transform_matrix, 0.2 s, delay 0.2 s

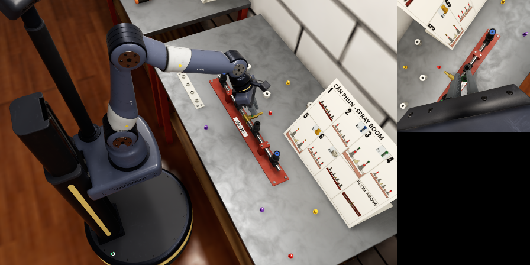R 523 -121 181, 33 -26 -91, -62 -78 0, 15. Base. Camera 57 -695 1130, 22 50 -84, 92 -40 0
matrix: 0.710 -0.623 0.328 0.523 -0.567 -0.782 -0.259 -0.121 0.418 -0.003 -0.908 0.181; gripper: 0.015
base: 0.000 0.000 0.000

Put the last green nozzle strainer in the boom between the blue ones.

matrix: 0.691 -0.646 0.323 0.538 -0.586 -0.763 -0.272 -0.144 0.423 -0.001 -0.906 0.170; gripper: 0.010
